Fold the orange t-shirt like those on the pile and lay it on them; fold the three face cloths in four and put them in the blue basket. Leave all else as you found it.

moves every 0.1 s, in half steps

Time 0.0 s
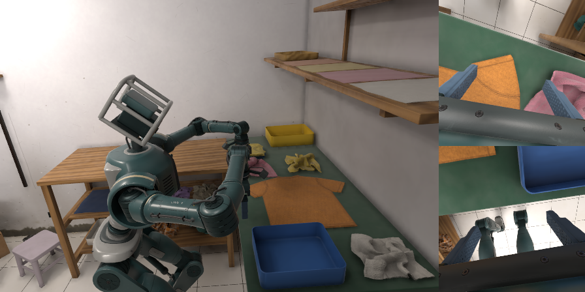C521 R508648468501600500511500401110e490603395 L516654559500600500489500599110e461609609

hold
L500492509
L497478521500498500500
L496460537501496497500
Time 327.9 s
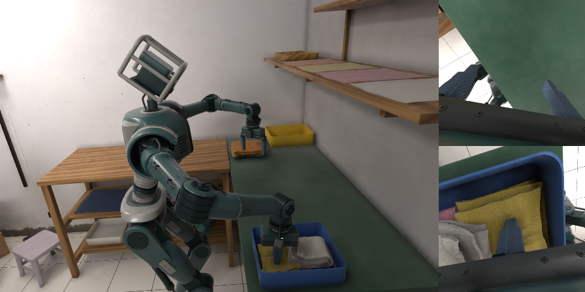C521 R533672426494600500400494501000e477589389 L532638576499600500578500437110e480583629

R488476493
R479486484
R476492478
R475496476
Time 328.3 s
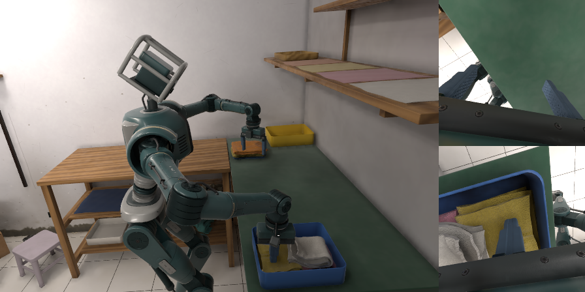C521 R529668423494600500400494500000e472587386 L532638576499600500578500437110e480583629

R474502479
R475508481
R480510485
R486510489
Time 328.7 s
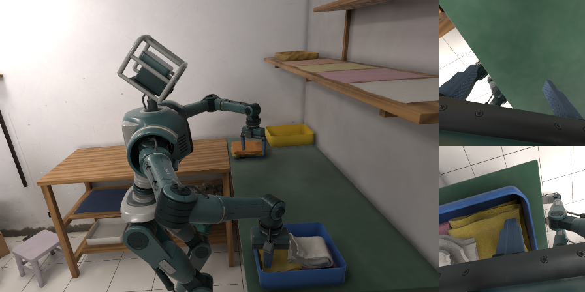C521 R524669419494600500400494500000e466587384 L531638576499600500578500437110e480583629

R493508495
hold
hold
hold
R500502500
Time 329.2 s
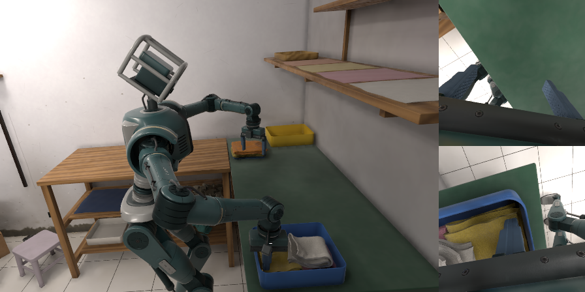C521 R523670418494600500400494500000e466587383 L532638576499600500578500437110e480583629

R500504500
R499508498
R500508500
R500508500
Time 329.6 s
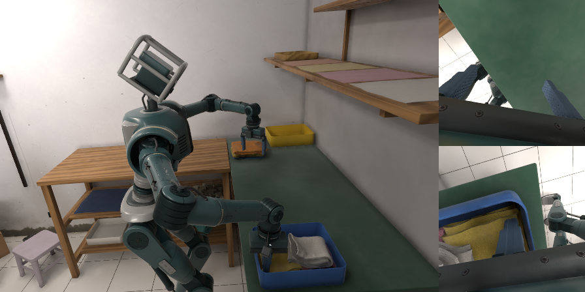C521 R523672418494600500400494500000e466588384 L532638576499600500578500437110e480583629

R500508500
R500508500
R500508500
R500508500
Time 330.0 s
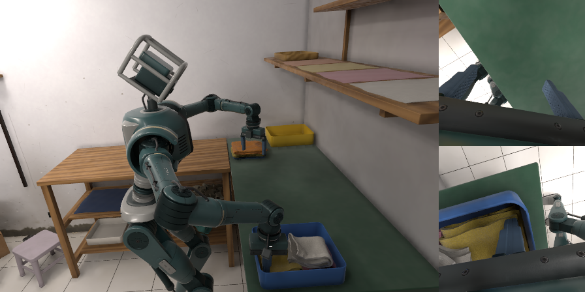C521 R523674418494600500400494500000e467588384 L532638576499600500578500437110e480583629

R500508500
R500508500
R500510500499502498500
R500510500
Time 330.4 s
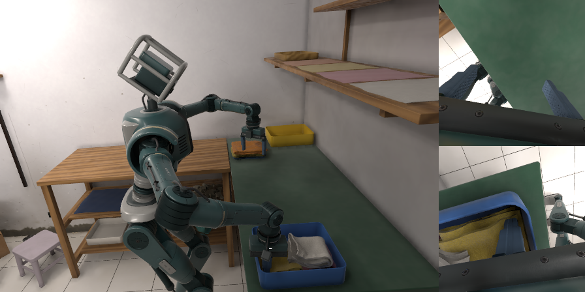C521 R524675418494600500400494500000e467589384 L532638576499600500578500437110e480583629

R500508500500500500500
R500500500
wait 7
R499502498
hold
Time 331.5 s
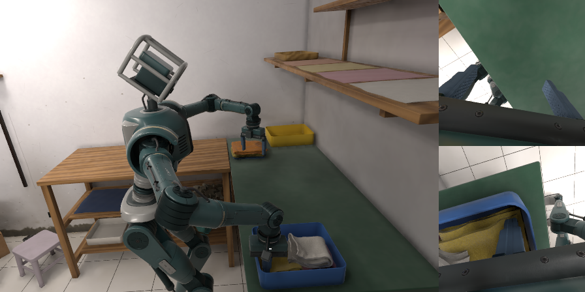C521 R524675418495600500400495500000e467589384 L531638576499600500578500437110e480583629

hold
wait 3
R500492500
R499484503
R500474504
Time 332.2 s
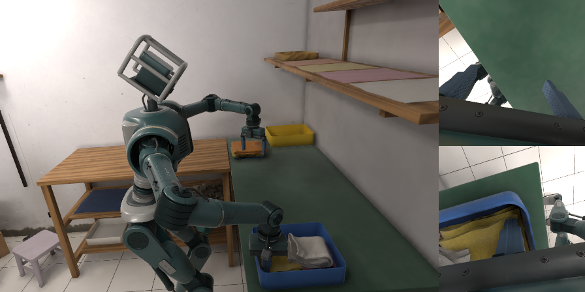C521 R523674418494600500400494500000e466588384 L532638576499600500578500437110e480583629

R499470507
R501478520
R500490533
R500496538
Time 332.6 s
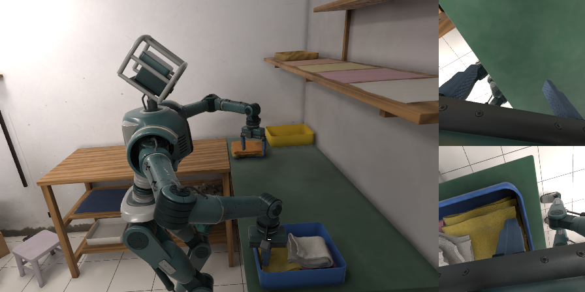C521 R523669421494600500400494500000e467588384 L531638576499600500578500437110e480583629

R500498538
R500498538
R500500538
R500502538
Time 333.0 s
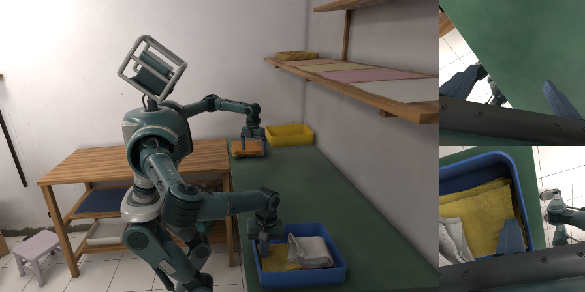C521 R523669430494600500400494500000e471588386 L532638576499600500578500437110e480583629

R501504535
R500508529
R499510521
R499506512
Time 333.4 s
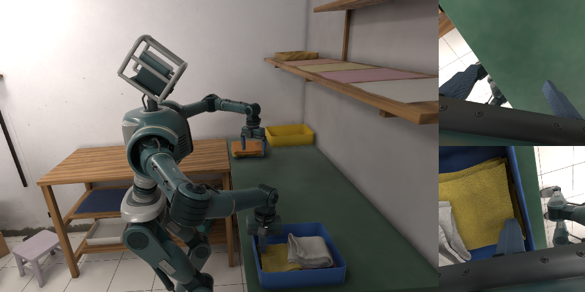C521 R523670436494600500400494501000e475589388 L532638576499600500578500437110e480583629

hold
hold
hold
R502502499
R502506499
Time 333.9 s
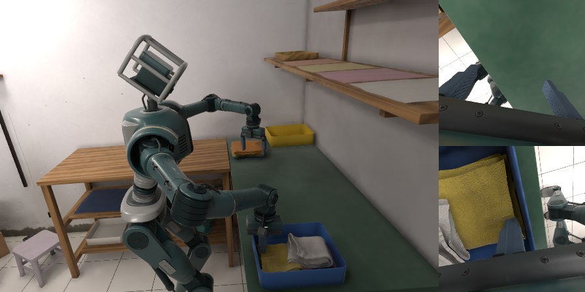C521 R523671437494600500400494500000e475589388 L532638576499600500578500437110e480583629

R500510500
R499510498
R499508498
R500508500
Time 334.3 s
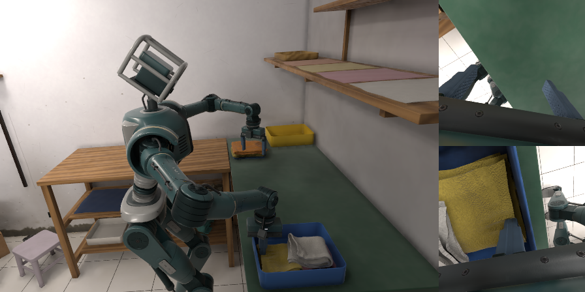C521 R523673437494600500400494500000e476590388 L532638576499600500578500437110e480583629

R500510500501500502500
R500510500
R500508500
R500508500
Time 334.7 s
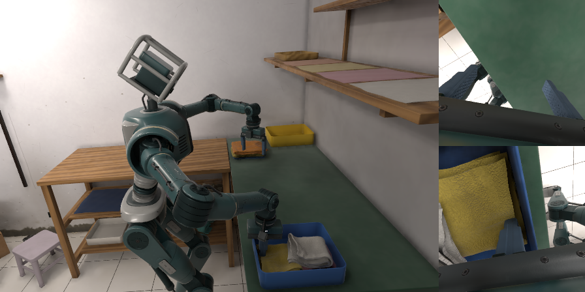C521 R523675437494600500400494500000e476591389 L531638576499600500578500437110e480583629

R500510500
R502510499
R500498500
hold
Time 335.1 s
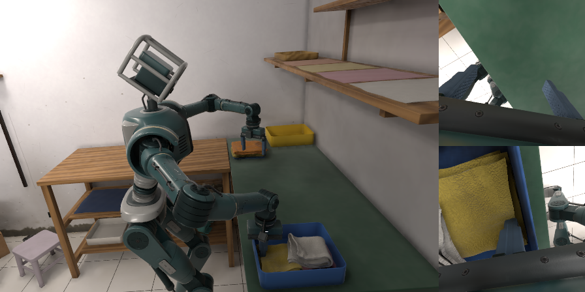C521 R523675437494600500400494500000e476591389 L531638576499600500578500437110e480583629

hold
R500502500
hold
hold
hold
R500502500
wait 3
R500504500
hold
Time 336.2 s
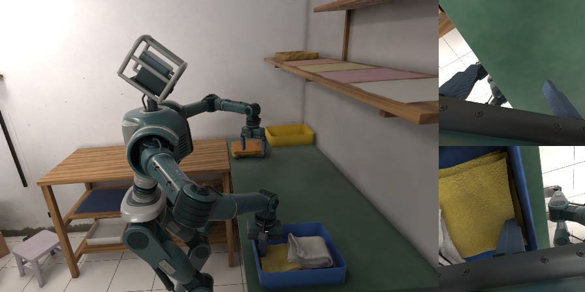C521 R523675437494600500400494500000e476591389 L531638576499600500578500437110e480583629

hold
hold
R500490500
R502478499
R503466501
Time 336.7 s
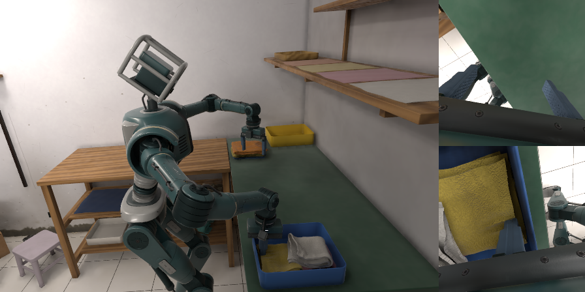C521 R523673437494600500400494500000e476590388 L532638576499600500578500437110e480583629

R503458501497500499500
R501454502
R502454504500500500500
R500454504
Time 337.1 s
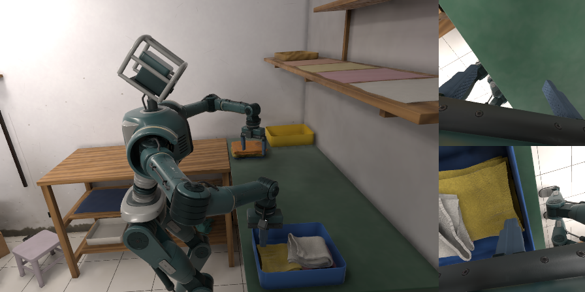C521 R524663437494600499400494500000e474588387 L532638576499600500578500437110e480583629

R499454507500500500510
R497456508500500500506
R494458512500500500513
R489464519
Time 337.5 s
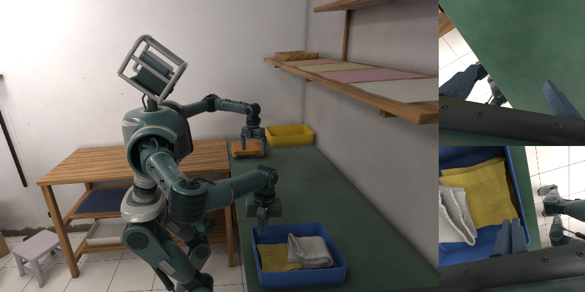C521 R523654439494600500400494500005e473586387 L532638576499600500578500437110e480583629

R483470524499500498525
R478472528501500497500
R479472530501500497521
R479472530501500497500
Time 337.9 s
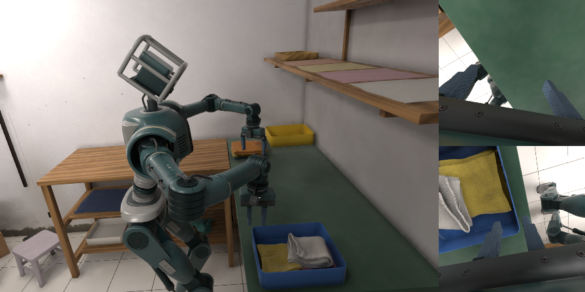C521 R519647445496600500400496500039e473585387 L531638576499600500578500437110e480583629

R476472529499500498520
R474476528499500498500
R472482529501500497520
R469488528e504490505
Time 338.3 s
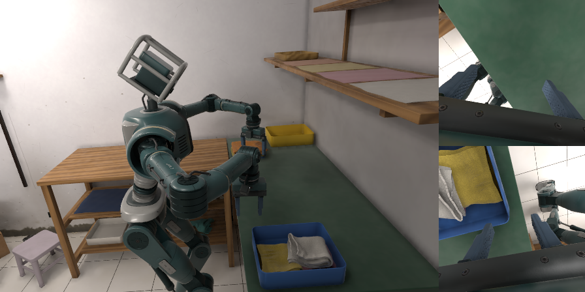C521 R513642451498600500400498500068e474583387 L532638576499600500578500437110e480583629

R466490527499500498520
R465492528
R465492528500500500521
R465492528
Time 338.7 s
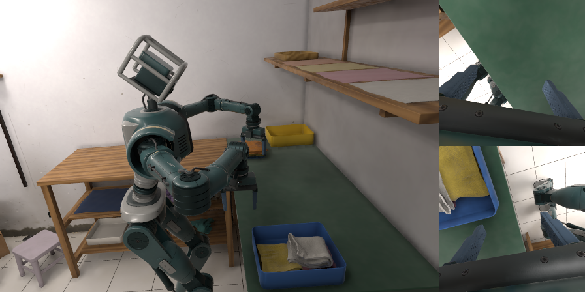C521 R505640457499600499400499500096e476582388 L532638576499600500578500437110e480583629

R465492528502500499514
R471494523
R479496517
R488498508500500500500
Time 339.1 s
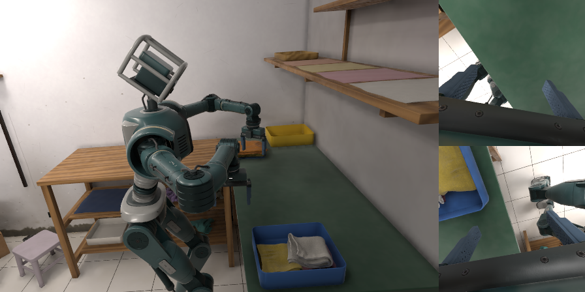C521 R499639462500600500400500500110e479582390 L531638576499600500578500437110e480583629

hold
R500500500
hold
hold
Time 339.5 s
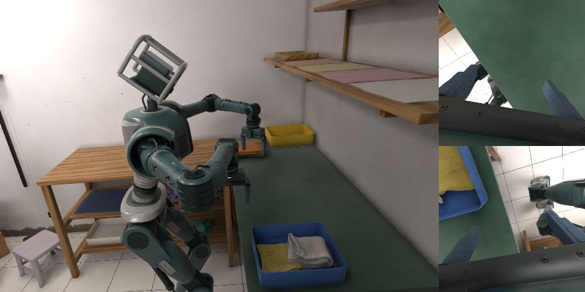C521 R498639462500600500400500501110e479581390 L532638576499600500578500437110e480583629

hold
hold
hold
hold
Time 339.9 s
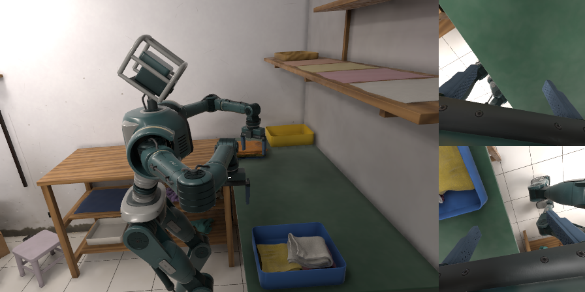C521 R498639462500600500400500500110e479581390 L532638576499600500578500437110e480583629

done
